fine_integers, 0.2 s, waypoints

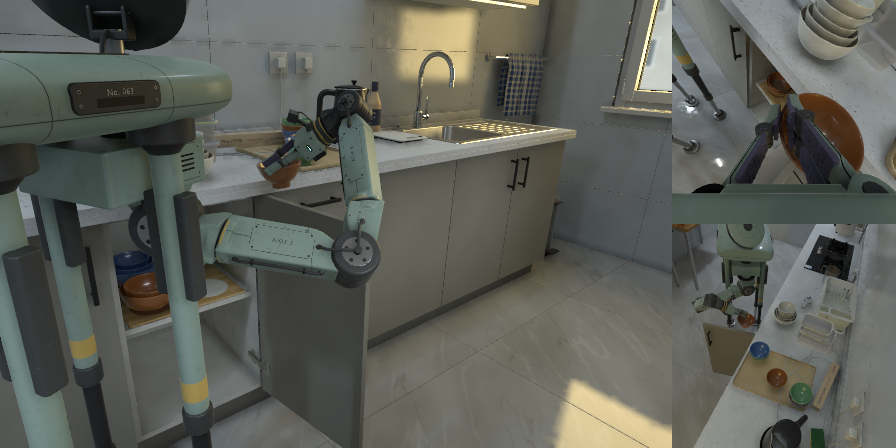R 552 -28 895, -18 79 -59, 88 40 27, 8. Base. Camera -392 -631 1150, 86 39 -34, 42 -91 2
55216,-2795,89547,-11443,-20705,-8944,789,0,0,0

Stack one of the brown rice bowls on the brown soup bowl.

51113,-3480,85747,-11048,-20841,-8778,0,6,-1,0
